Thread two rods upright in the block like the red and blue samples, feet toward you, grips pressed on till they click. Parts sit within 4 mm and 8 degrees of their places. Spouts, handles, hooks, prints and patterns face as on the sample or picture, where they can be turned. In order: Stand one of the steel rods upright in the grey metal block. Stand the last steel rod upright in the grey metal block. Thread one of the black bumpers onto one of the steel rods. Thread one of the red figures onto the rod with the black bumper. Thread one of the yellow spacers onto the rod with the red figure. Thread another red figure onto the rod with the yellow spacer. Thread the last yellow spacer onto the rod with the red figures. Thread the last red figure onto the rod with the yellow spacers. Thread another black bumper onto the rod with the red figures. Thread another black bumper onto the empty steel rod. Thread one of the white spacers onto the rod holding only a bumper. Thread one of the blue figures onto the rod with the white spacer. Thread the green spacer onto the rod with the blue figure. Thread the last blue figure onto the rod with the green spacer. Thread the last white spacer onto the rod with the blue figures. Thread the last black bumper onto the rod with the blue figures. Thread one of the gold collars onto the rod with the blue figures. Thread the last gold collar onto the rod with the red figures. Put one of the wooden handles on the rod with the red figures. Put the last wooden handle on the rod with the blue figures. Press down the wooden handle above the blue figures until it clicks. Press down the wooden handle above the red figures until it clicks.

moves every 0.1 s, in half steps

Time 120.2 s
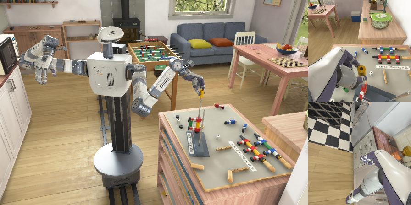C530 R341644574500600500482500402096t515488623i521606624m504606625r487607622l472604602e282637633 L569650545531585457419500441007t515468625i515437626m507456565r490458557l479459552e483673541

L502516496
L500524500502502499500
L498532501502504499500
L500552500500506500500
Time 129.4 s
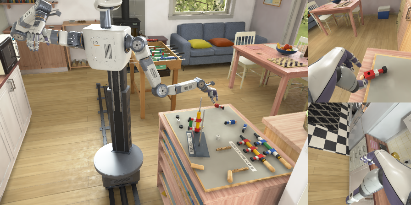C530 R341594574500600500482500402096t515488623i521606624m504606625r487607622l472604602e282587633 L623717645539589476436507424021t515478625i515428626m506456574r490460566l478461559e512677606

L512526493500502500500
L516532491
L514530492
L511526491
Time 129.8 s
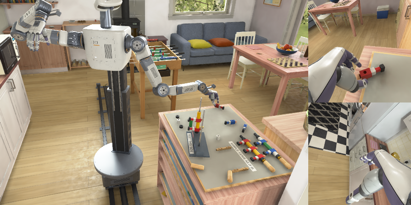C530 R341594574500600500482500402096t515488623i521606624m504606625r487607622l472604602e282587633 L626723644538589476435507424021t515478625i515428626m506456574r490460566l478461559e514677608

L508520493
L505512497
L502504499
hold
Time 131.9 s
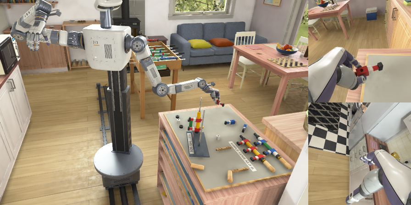C530 R341594574500600500482500402096t515488623i521606624m504606625r487607622l472604602e282587633 L626716641533589470423507437005t515468624i516439625m506456564r490459558l478459552e512678614

L474434455499540498500t502483494i503516494
L469432446499540498500t502480493i503519493r500499499
L468432440499540498500t503478492i504522491r500499499
L466430437499540498500t503475491i504524490r500498499
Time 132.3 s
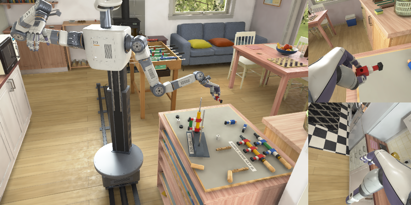C530 R341594574500600500482500402096t515488623i521606624m504606625r487607622l472604602e282587633 L619701630524589461408509462005t515467624i517440625m506455563r490458556l478458551e507681620

L464428433498540497500t504473489i504526488
L460426431496540498500i502527488
L457426426497540499500
L458426423497540499500i505526488
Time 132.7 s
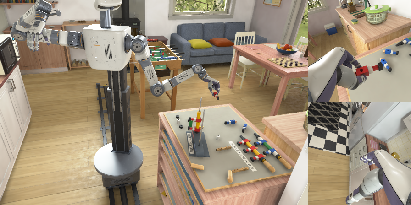C530 R341594574500600500482500402096t515488623i521606624m504606625r487607622l472604602e282587633 L610686614514588455401510490005t515467624i515440625m506455563r490457556l478458551e507681623

L460430424497540499500
L460432424497540499500
L458432420497540499500
L459436417498540501500
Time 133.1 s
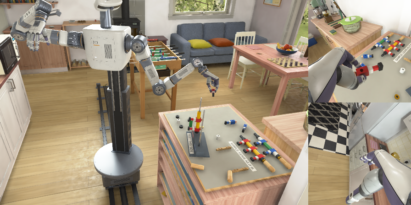C530 R341594574500600500482500402096t515488623i521606624m504606625r487607622l472604602e282587633 L601671598501588452403512519005t515467624i516440625m506455563r490457556l478458551e511680623

L460440415498538501500
L458442411498538501500e534482476
L457446409501540502500e537480472
L457452405501540502500
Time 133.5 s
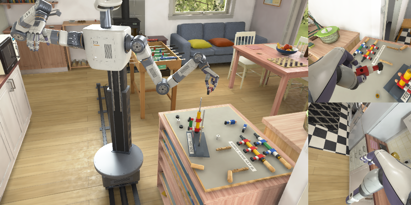C530 R341594574500600500482500402096t515488623i521606624m504606625r487607622l472604602e282587633 L591659579487588454412511546005t515467624i516440625m506455563r490457556l478458551e518676619

L456460403501540502500
L456468403504538502500e537474497
L457474405505538501500e540472505
L459482417503538501500e540472509
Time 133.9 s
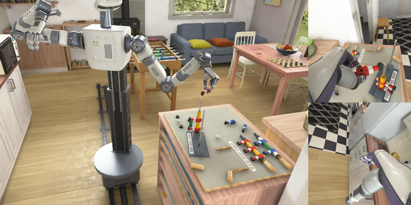C530 R341594574500600500482500402096t515488623i521606624m504606625r487607622l472604602e282587633 L581652558474589463429508570005t515467624i516440625m506455563r490457556l478458551e526670617

L466490434501534502500e534476506
L477496456501526502500
L486500476500518500500
L493502492498510501500t504476491i504523490
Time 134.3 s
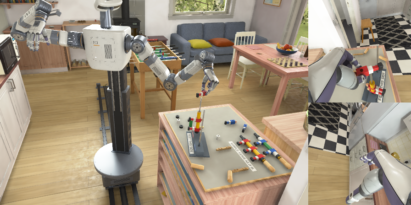C530 R341594574500600500482500402096t515488623i521606624m504606625r487607622l472604602e282587633 L575650548466589471445507583005t515467624i516440625m506455563r490457556l478458551e532666617

Lt503484495i502515495
Lt503488496i501512496
Li502512496
L499500498
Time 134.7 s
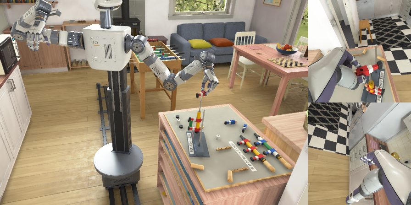C530 R341594574500600500482500402096t515488623i521606624m504606625r487607622l472604602e282587633 L575651548465589471446507584006t517467624i515439625m506455563r490457556l478458551e532666617

L492502491500498500500
L484504484500496500500
L481506483500496500500
L483504487
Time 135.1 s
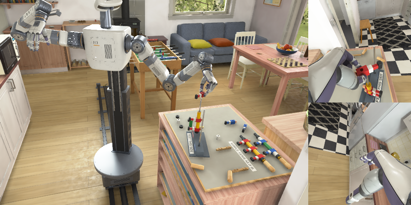C530 R341594574500600500482500402096t515488623i521606624m504606625r487607622l472604602e282587633 L572651545466589470445507583006t517467624i516439625m506455563r490457556l478458551e530667617

L491506492
L498508497500504500500t500488497
L502510499500506500500
L502510499500506500500
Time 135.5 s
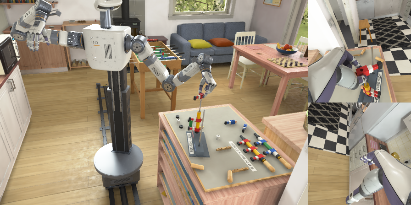C530 R341594574500600500482500402096t515488623i521606624m504606625r487607622l472604602e282587633 L571653544465589470446507584006t517468624i516439625m506455563r490457556l478458551e529668616

L500510500500508500500
L500510500498508501500
L500518500500512500500
L502528499500518500500
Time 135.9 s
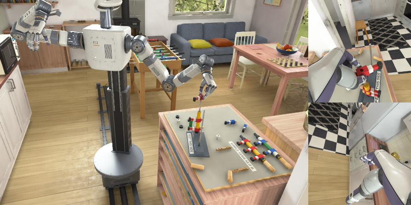C530 R341594574500600500482500402096t515488623i521606624m504606625r487607622l472604602e282587633 L571656544463589473452507588006t516468625i516439625m506455563r490457556l478458551e529668617

L501536497500528500500
L501544497500532500500
L502550496500534500500
L502550496500536500500t500484495i502515495
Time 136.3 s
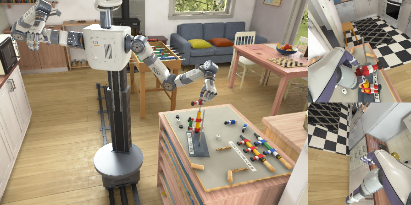C530 R341594574500600500482500402096t515488623i521606624m504606625r487607622l472604602e282587633 L571665544458589482473507596006t516468625i516439625m506455563r490457556l478458551e531667617

L501546497499534498500t501481493i503518493
L501542497499530498500t501479492i504521492
L501532497500524500500t502477491i504523490
L501522497500516500500t502474489i504526488
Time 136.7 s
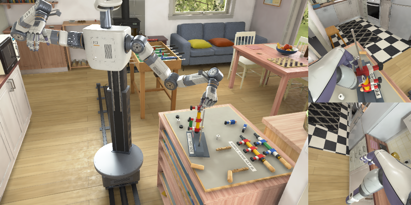C530 R341594574500600500482500402096t515488623i521606624m504606625r487607622l472604602e282587633 L571674544455589491495507600005t516467624i517439626m506455563r490457556l478458551e534664616

L500514500500510500500t502477491i503524490
L500508500500508500500t501485495i501515494
L500504500t501496499i497506498
Lt501502500i495499499
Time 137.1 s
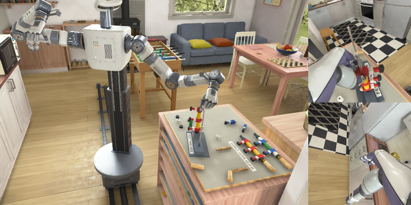C530 R341594574500600500482500402096t515488623i521606624m504606625r487607622l472604602e282587633 L571676544455589494501507600005t514466624i518439626m506455563r490457556l478458551e535663615

Lt501503500i499497500
Lt501504500i500495500
Lt501508500i500492500m500502504r500502504l500501504
Lt500507500i499494500m500501504l500501503
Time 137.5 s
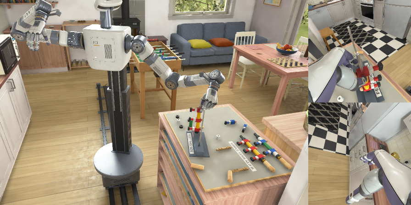C530 R341594574500600500482500402096t515488623i521606624m504606625r487607622l472604602e282587633 L571676544455589494501507600014t516473624i516433625m506455564r490458557l478459552e535663616

Li499497500m500502507r500502506l500502505
Lm500501507l500500503
Lm500500503r500500504l500500503
Lm500500502r500500502
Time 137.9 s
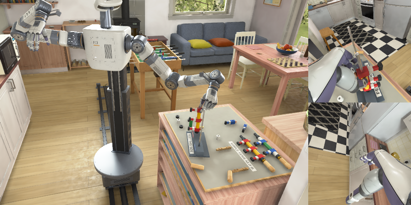C530 R341594574500600500482500402096t515488623i521606624m504606625r487607622l472604602e282587633 L571676544455589494501507600018t515477624i515430626m506457571r490460563l478460556e535663616

Lm500500502r500500502l500500502
Lr500500502
L503500501m500499502l501501502
L523500503500498500500
L545500511500494500500t500504500i500495500
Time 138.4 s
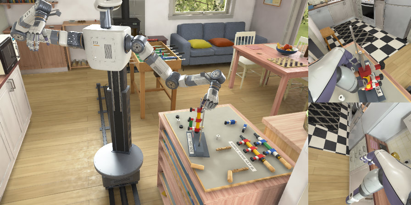C530 R341594574500600500482500402096t515488623i521606624m504606625r487607622l472604602e282587633 L573676544455589494501507600019t515477624i515430626m506457574r490459566l479461559e536662615

L559508535497484499500
L561520562492474498500t500504500
L539536584492470498500
L512544592496470498500
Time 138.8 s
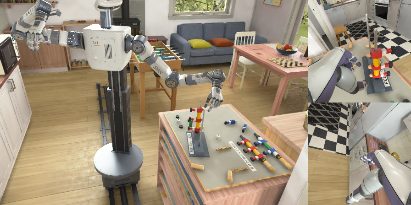C530 R341594574500600500482500402096t515488623i521606624m504606625r487607622l472604602e282587633 L585682558458589482482512598026t515481624i515425626m506456574r490459566l479461560e534664622

L490554594501470497500
L478558589503472501500
L470562584505474501500
L468564581506476503500
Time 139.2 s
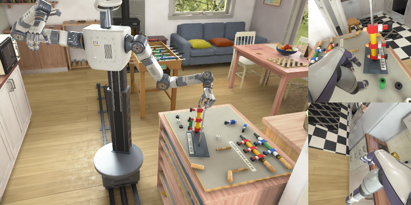C530 R341594574500600500482500402096t515488623i521606624m504606625r487607622l472604602e282587633 L580694576463589475462509592026t515482624i515425626m506456574r490459566l479461560e519674635

L467566579506476503500
L463568577506474503500e420528533
L465572567506474503500
L469570550505474504500
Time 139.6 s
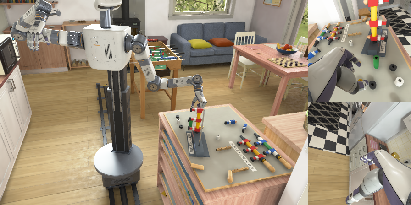C530 R341594574500600500482500402096t515488623i521606624m504606625r487607622l472604602e282587633 L573707590465590473447505585026t515482624i515425626m506456574r490459566l479461560e502680643

L479560531504478502500
L486546512503484501500
L494526501
hold
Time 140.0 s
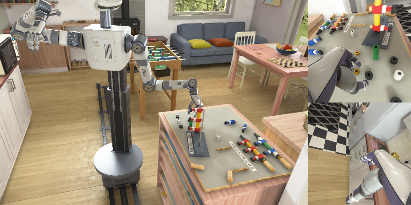C530 R341594574500600500482500402096t515488623i521606624m504606625r487607622l472604602e282587633 L570717594467590470437503578026t515482624i515425626m506456574r490459566l479461560e493683643

hold
hold
L495512496
L491526492
L487532489
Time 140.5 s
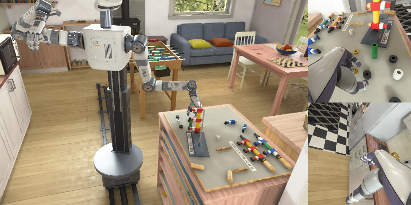C530 R341594574500600500482500402096t515488623i521606624m504606625r487607622l472604602e282587633 L569721593467590470437503578026t515482624i515425626m506456574r490459566l479461560e492683643

L489530488
L490526490
L491522492
L495512496500498500500
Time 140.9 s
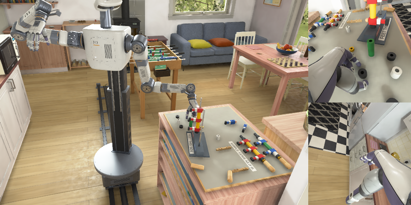C530 R341594574500600500482500402096t515488623i521606624m504606625r487607622l472604602e282587633 L567726591467590470437503578026t515482624i515425626m506456574r490459566l479461560e490684641

hold
L500502500
Lt500494500i500506500
Lt500488500i500512500
Lt500488500i500512500
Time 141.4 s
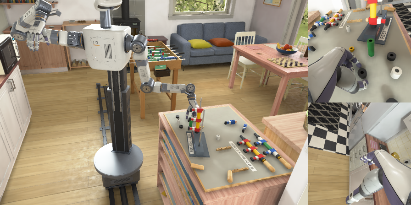C530 R341594574500600500482500402096t515488623i521606624m504606625r487607622l472604602e282587633 L567726591467590470437503577019t515478624i515430626m506456574r490459566l479461560e489684641

Lt500489500i500506500
Lt499496500i500505500
Lt499499499i500504499
Lt499495498i501509497m500500498r500500498l500500498
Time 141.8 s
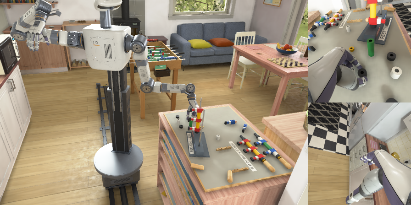C530 R341594574500600500482500402096t515488623i521606624m504606625r487607622l472604602e282587633 L567726591467590470437503577011t516473625i515437626m506456574r490459566l479461560e489684641

Lt499493498m500500497r500500497
Li501506498m500500497l501500497
Li501506499m500500497r500500497
Lm500500497r499500497l500500498
